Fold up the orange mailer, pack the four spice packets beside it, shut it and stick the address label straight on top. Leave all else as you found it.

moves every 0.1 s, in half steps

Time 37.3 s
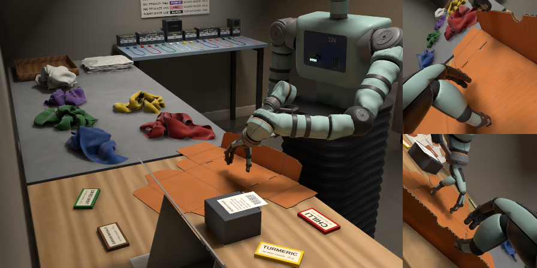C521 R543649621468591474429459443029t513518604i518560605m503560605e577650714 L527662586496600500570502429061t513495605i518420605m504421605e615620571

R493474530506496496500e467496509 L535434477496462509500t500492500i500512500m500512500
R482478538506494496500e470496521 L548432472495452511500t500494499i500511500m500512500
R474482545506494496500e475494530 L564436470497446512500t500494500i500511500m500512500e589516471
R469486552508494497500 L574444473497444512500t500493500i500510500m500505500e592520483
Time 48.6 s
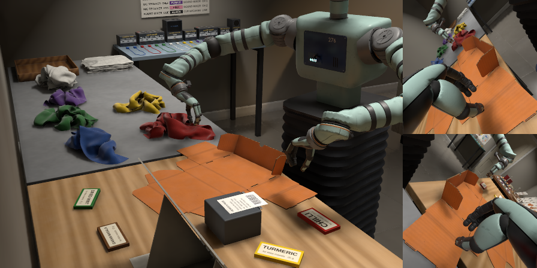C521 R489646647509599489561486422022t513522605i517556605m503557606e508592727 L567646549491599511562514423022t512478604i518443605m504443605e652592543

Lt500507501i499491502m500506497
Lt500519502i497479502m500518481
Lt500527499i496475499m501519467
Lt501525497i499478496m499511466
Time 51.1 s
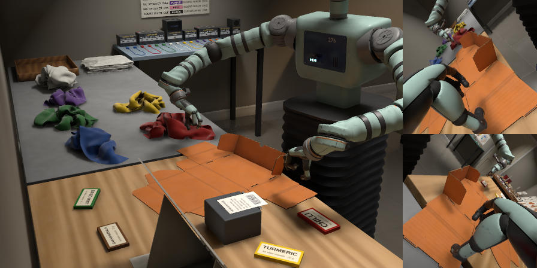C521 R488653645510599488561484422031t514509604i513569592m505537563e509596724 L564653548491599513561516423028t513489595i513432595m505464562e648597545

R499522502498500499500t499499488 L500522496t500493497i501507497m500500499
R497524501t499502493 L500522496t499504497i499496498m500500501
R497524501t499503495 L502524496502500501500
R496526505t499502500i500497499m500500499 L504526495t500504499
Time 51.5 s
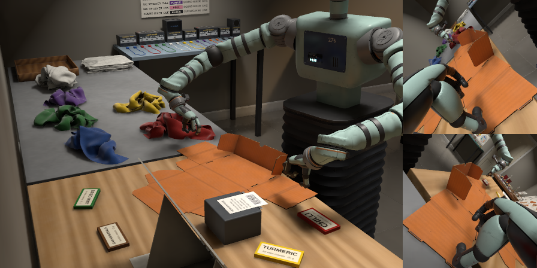C521 R487659645511599487561483423030t513509591i513568592m505537563e510600721 L564660546490598515561518423027t513489591i513433592m505464562e646600546

R497528507t500505501i501493498m500500497 L507526494
R498528508t500500499i500499500m500499500 L507528494
R498526510t501500498i500503500m500500501 L507528494
R497524507i499504501 L506526496
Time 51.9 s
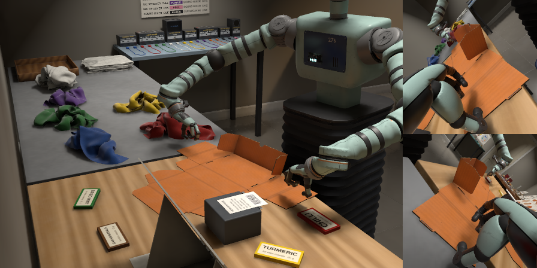C521 R486666646511599487561483423028t513511591i513567591m505536562e511604719 L565666545490598515561518423028t513489591i513432592m505464562e644604548

R497524505 L505524498
R501522503 L504520500
R504518500 L501518503
R503516499 L500518504
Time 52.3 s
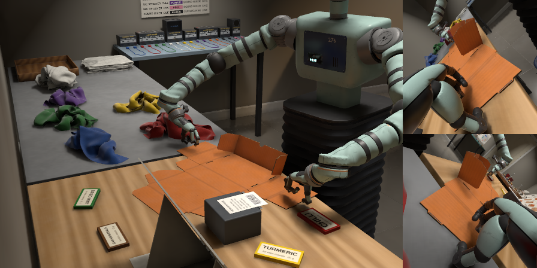C521 R486671647511599487561483423029t513511591i513568591m505537562e512606717 L566671545489598514561518423028t513489591i513432592m505464562e643607550

R503516499 L500516504
R504510500 L501510503
hold
R502502501498500499500
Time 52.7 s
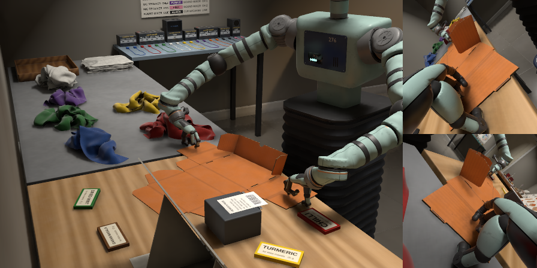C521 R486673647510599487561483422029t513511590i513568591m505537563e513608716 L565673545489598514561517423028t513489591i513432592m505464562e642608550

Lt500501500
Rt500499500
R507502494 L497502507
R516502485 L488502516
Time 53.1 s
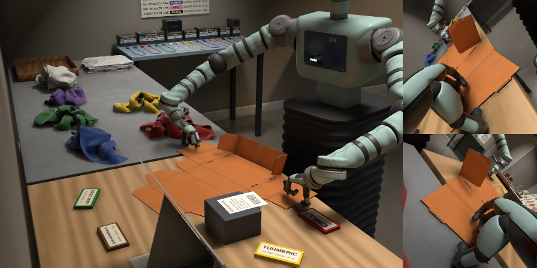C521 R486673646510599486561483422029t513511590i513568591m505537563e513608716 L565673546490599514561517423029t513489591i513432592m505464562e642608550

R517502483 L487502518
R511502490 L492502512
R509498491500500500500 L495498511500500500500
R508488493504500502500 L495488511496500498500
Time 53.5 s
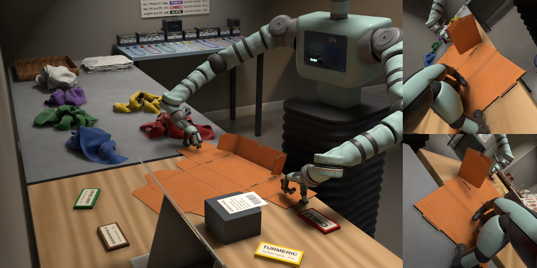C521 R488673644509599488561485422032t513507591i513568591m505537563e513608716 L564673547491599512561515423032t513493591i513432592m505464562e641608550

R511476492505500503500t500503500 L494476513495500496500
R511466490506500505500 L491466514494500495500t500496499
R515462487509500509500t499506498 L490462517490500493500t499494498
R519462482511498510500e485466495 L487462523488500492500e489464486
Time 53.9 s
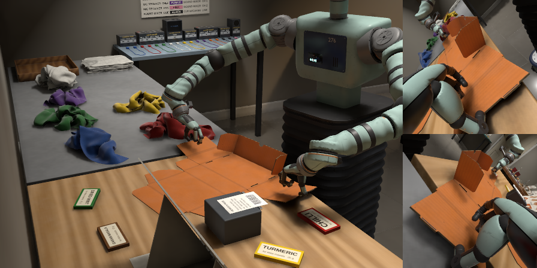C521 R489666643504600495561494421034t513506592i513568591m505537563e511603718 L562666548496600505562506422033t514494592i513432592m505464562e643604548

R524466476515498511500t498508497 L483464527485502489500t499492497e479462488
R528470469520500514500t499509497 L476470533481502484500t499491497
R519478478t499509496 L483476523489500490500t499490496
R503486499497500496500t499510496 L498484504505500503500
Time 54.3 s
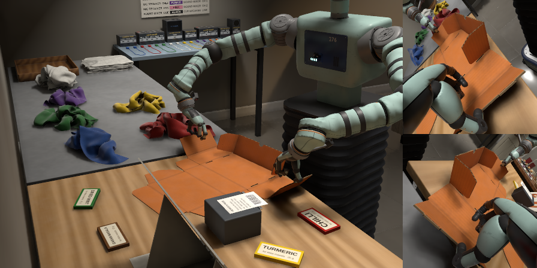C521 R491660640496600505561506421029t513511590i513568591m505537563e508595716 L560660552503600495562494422028t513489590i513432592m505464562e639596546

R487502518486500487500 L514500484517500510500t499493496
R478516529479498484500t499504498 L524516472521500516500
R478526534479500484500t500497501 L527526471521500516500t500503501
R484536530480500486500t501495502 L524536476517500515500t501506502
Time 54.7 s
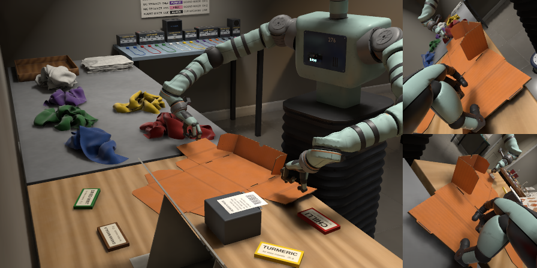C521 R487665645508599491561488422025t512515589i513568591m505537563e510601719 L564665546493599510561512422024t512485589i513432592m505464562e644601547

R490542522485500489500t501495502 L518542484514500513500
R494544513491500491500 L511544490509500509500
R497532505495500496500 L504532495505500504500
R499512502498500499500t500499500
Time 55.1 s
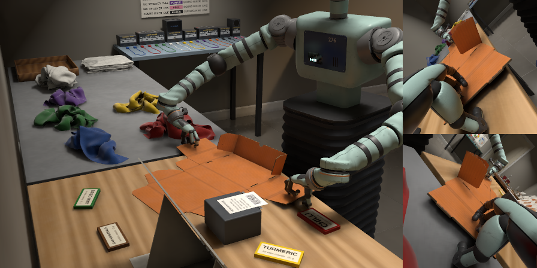C521 R485673647513598484560479423028t513511591i513568591m505537563e513608716 L566673544487598517560521423028t513489590i513432592m505464562e642608551

L504498502500500500500
L504498502
Lt500501500
R506498496t500499500 L496498509
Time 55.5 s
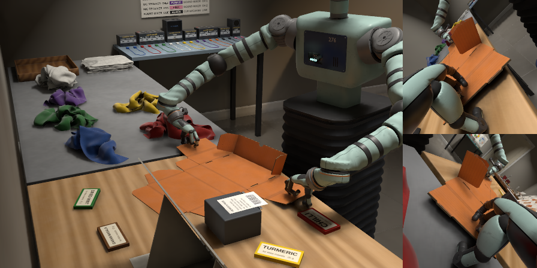C521 R485673647513598484560480423029t513511591i513568591m505537563e513608716 L566673544488598516560521423028t513489590i513432592m505464562e642608551

R511500490 L488498521
R517500483t500499500 L484500526
R521500479 L484500526
R517492482 L486492520
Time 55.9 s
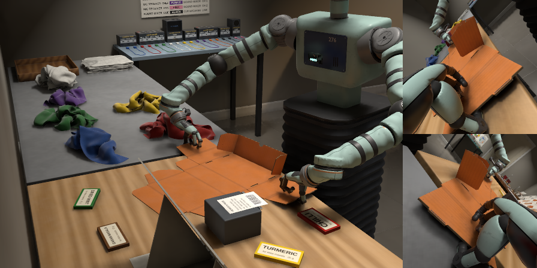C521 R489673643513598484560480423030t513510591i513568591m505537563e513608715 L562673549488598516561520423029t513490591i513432592m505464562e641609551

R513482486 L491480515
R509464491 L493464510
R510450493501500503500t500501500 L495450511498498499500e508472484
R513442491503500504500 L493442515496500498500e504464482
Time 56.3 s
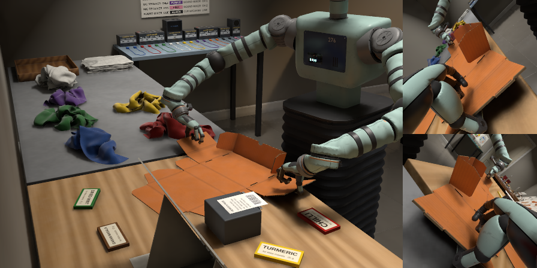C521 R490665641511598485561481423030t513510591i513568591m505537563e512605718 L560665552488598515561519423029t513490591i513432592m505464562e643605549

R517440483503500504500 L489440519495500497500
R520438476506498505500 L482440525494500495500
R527440471508500506500 L477438531493500492500
R532442464510500507500 L471442539491500491500t500499500
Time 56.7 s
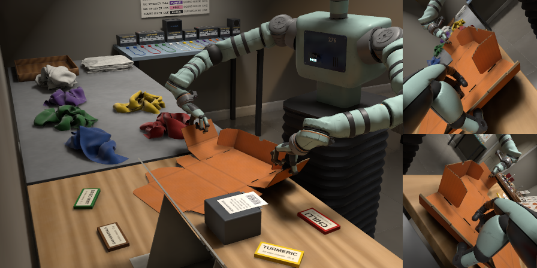C521 R494654636508599490561487422029t513510591i513568591m505537563e509598719 L557654556492599510562513422029t513490591i513432592m505464562e642597546

R535446459512500508500 L466448544489500490500
R540456452513500510500 L464454549487500490500
R544464448515500511500 L459462556485500489500
R548470445515500511500 L458472558485500489500
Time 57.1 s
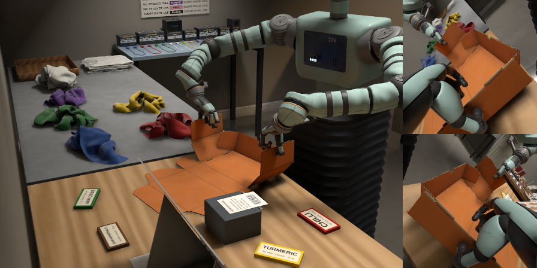C521 R503644624499600501562502421029t513510591i513568591m505537563e506591712 L547644568501600499562498422029t513490591i513432592m505464562e633590545

R548476443515500511500t500501499 L457478559485500489500
R523488473 L480486528
R485498522495500497500 L517498482505500504500e519500493
R461504555487500490500 L543504450513500510500
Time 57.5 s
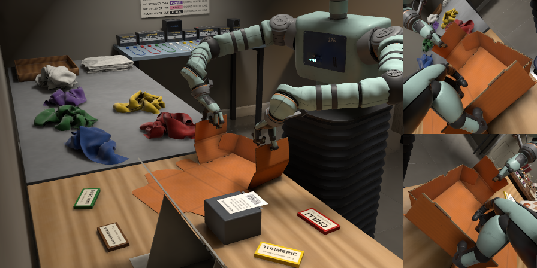C521 R504642623498600503562504421028t513511590i513568591m505537563e505589707 L546642570502600497562496422029t513489591i513432592m505464562e628587546

R451506568485500489500 L555506438515500511500
R451502568486500491500 L555502435513502510500
R453492562490500493500t500499500e503496541 L550494440508502506500
R467490542 L534490461505500504500
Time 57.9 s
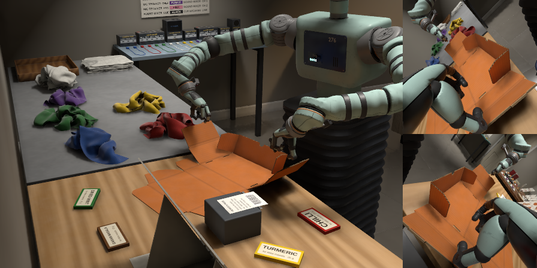C521 R494642636504600494561493421028t513511590i513568591m505537563e506590719 L557642556496600505562506422028t513489591i513432592m505464562e641589543

R487494518 L515494483
hold
hold
hold
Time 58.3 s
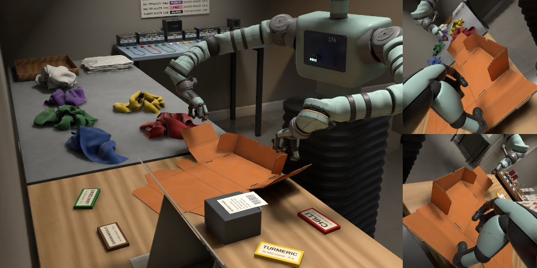C521 R493642637504600495561493421029t513511590i513568591m505537563e507590721 L557642555495600506562507422028t513489591i513432592m505464562e643589543

L503496504
hold
R505496504
hold
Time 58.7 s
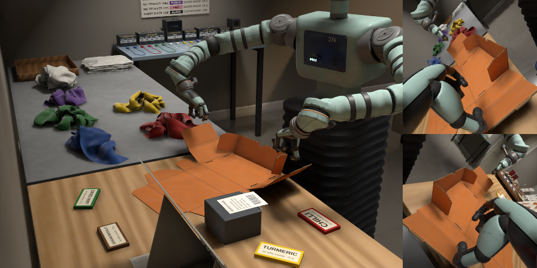C521 R493642637504600495561493421029t513511590i513568591m505537563e507590721 L558642555495600506562507422028t513489591i513432592m505464562e643589543

R502496501
hold
hold
R468498479494500504500 L472500474497500505500
R439502456488500508500 L441502451496498514500
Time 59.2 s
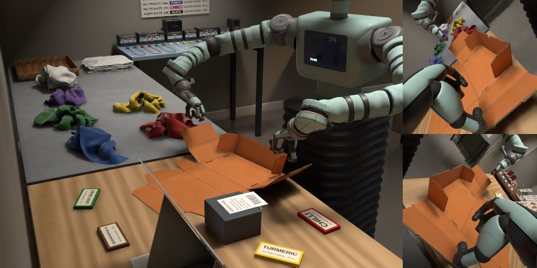C521 R490642635503600493562493422029t513511590i513568591m505537563e506590718 L555642553494600505562508422028t513489591i513432592m505464562e641590544

R447508447486502507500 L433508458495498515500
R469516448487502505500 L440514477496498514500
R488532450489502504500 L447530495499498511500
R499548451490502502500 L452550509502500510500
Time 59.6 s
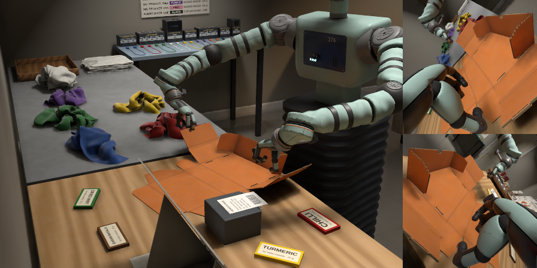C521 R482647623500599484561487422029t513511591i513568591m505537563e508596705 L541647547485599504561513422028t513489591i513432592m505464562e628595548

R502564457492500498500 L458564514503500508500
R501570465492500498500 L466570511503498508500
R500566480494502499500 L482568505504498506500
R498558495495502497500 L497558501502500505500
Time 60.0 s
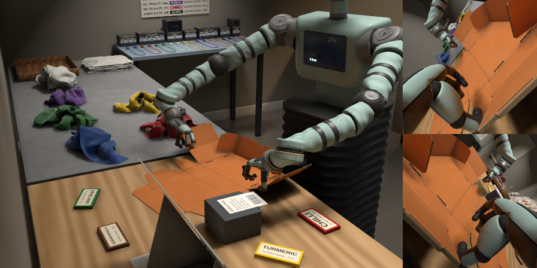C521 R481663616503597478561481423029t513511591i513568591m505537563e513604692 L533664548479597508561520423028t513489591i513432592m505464562e617604558

R498548504 L504548500500500504500
R499540506 L505540498
R503532504501500503500e525494437 L503530499e451498535
R508522502503500504500e522492444 L503522504496500498500e457494531
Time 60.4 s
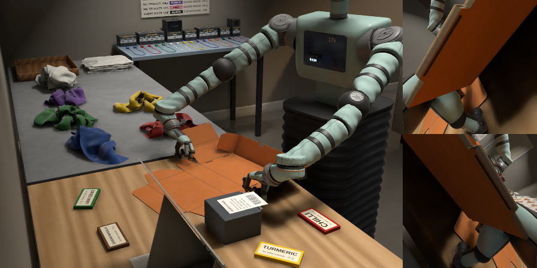C521 R481673616503597477560480423029t513511590i513568591m505537563e518605679 L534673548478597509560521423028t513489591i513432592m505464562e608606565

R508508502e515492463 L504510506e475496519
Re507496485 Le489500510
Lt500501500
hold
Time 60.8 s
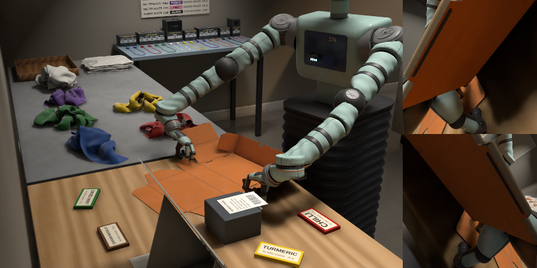C521 R481673616502597478561481423029t512511590i513568591m505537563e520603674 L534673548479597507560519423028t512489590i513432592m505464562e606605567

L502502505
R510500493e498510510 L497502512
R515500487e496516518 L493502521t501502501
R513500491t502499501e498512514 L493502519
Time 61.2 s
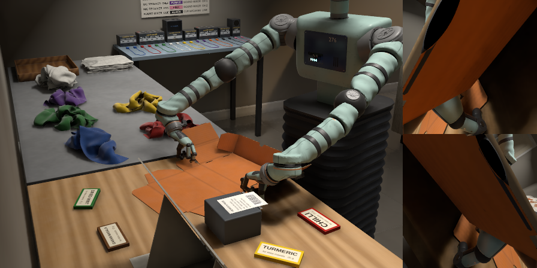C521 R482673614502598478561482423029t512511590i513568591m505537563e519604676 L532673549479597507561518423029t512490591i513432592m505464562e606605567

R509498495e499508511 L499500511
R506490496t502500500 L500492509t501500500
R508480497 L500482509502500501500
R510468498503500504500 L499470511499500497500t501498499
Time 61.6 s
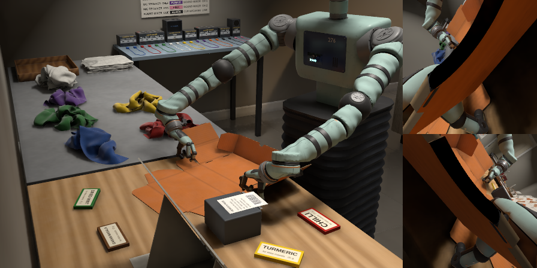C521 R482671613502598479561482422031t515508591i513568591m505537563e518606682 L531671550480598507561518423031t514492592i513432592m505464562e609606564

R512462497506500507500t499502499 L500462513494500495500
R517462492509500509500t499503499 L496462518488500492500t499497499
R518464489515500511500t498503499 L493464521485500489500t499496499
R521468483519500516500t499504499 L487468523481500484500
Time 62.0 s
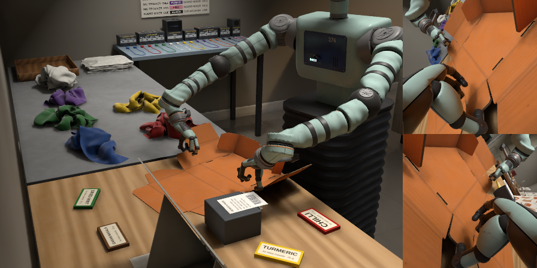C521 R484664612493599489562495421031t513509591i513568591m505537563e514604689 L530664552487599496562505421030t513491591i513432592m505464562e614602559

R522474477525500518500t499504499 L484474526476500480500t500496498
R526480472526500519500 L479480532476500480500
R527484471523500517500t499504498 L478484534478500481500t499496498
R517486483 L488486521
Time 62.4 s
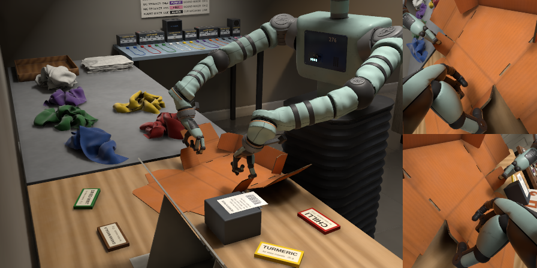C521 R488659607480598506561518422029t513511591i513568591m505537563e512598685 L527659557501598479561483423028t512489590i513432592m505464562e608595559

R501488503498498499500 L502488501502500501500
R486492520487500490500 L517492483515500511500
R479494532479500484500t500499500 L527494475521500516500t500502500
R488496525484500488500t500497501 L521496483514500513500t500503501
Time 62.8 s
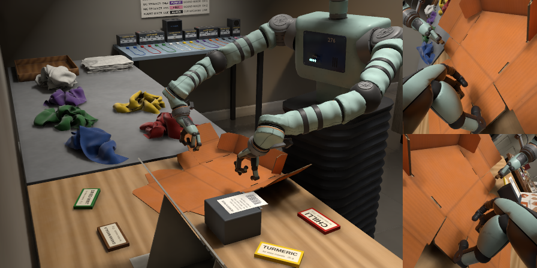C521 R484659611487599496562505421026t513513590i513568591m505537563e511599690 L530659553494599489562495422026t512487590i513432592m505464562e613597556

L511496496
L504496500502500501500
L502498501
hold
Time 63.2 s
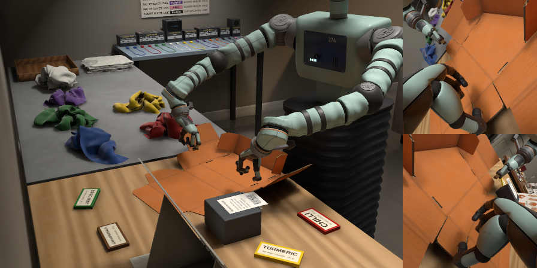C521 R485659611488599495562503421029t513511591i513568591m505537563e511600691 L530659553492599490562497421028t512489591i513432592m505464562e614598556

hold
hold
L505494503
L505494503
